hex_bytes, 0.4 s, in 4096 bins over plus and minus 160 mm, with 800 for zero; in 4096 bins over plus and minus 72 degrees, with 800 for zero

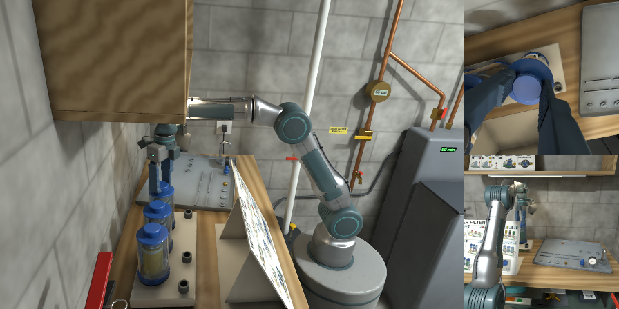R -178 529 882, -1 100 0, 43 0 90, 41. Base. Camera 720, 3 42 91, 100 -7 0

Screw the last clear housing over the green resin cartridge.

7367AC8028037FBCFEA60800800800
